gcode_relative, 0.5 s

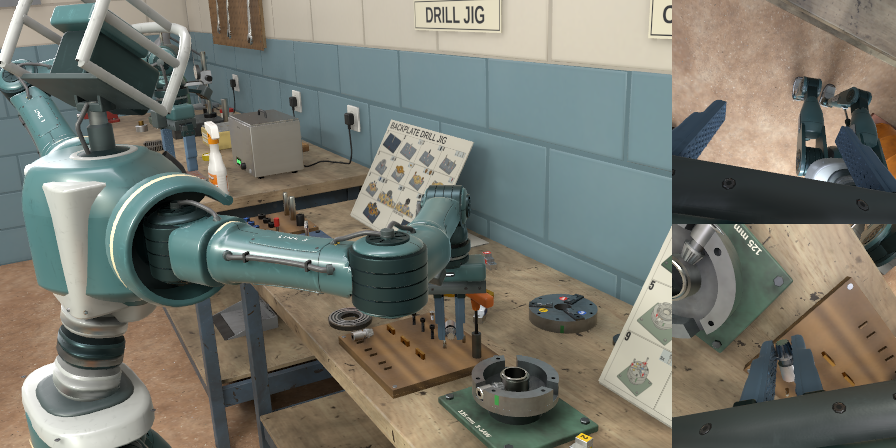R 430 -333 102, 1 0 -100, -75 66 -1, 17. L 269 318 312, 0 0 -100, 0 -100 0, 110. Base. Camera -267 -1118 628, 51 80 -31, 83 -55 -7

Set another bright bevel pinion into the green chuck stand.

T1 G91 G1 X12.1 Y-75.5 Z8.4 A0.3 B0.1 C-59.2 S0.0
